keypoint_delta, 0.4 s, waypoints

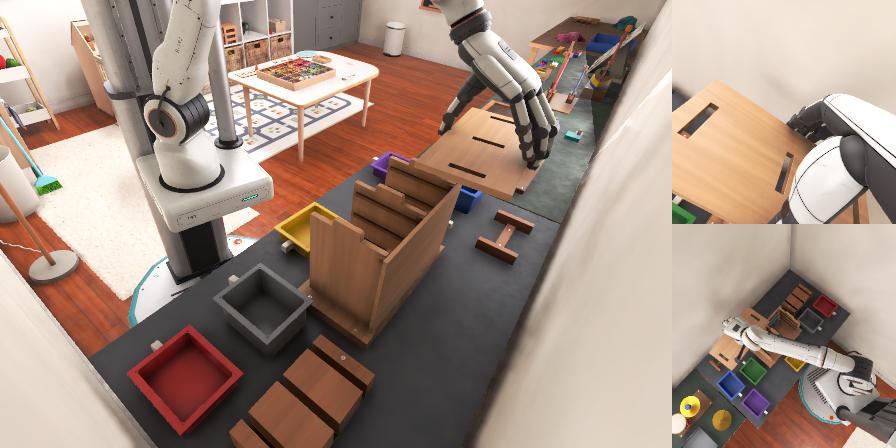R 311 309 616, 2 100 -1, 83 -2 -55, 136, tips 22 -19 173, 30 157 173, 6 156 176, -17 156 169, -40 145 147. Base. Camera 632, 4 66 75, 100 -6 0

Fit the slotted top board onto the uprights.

R397512466500497501491503503t495522502i499475507m501485502r500493502
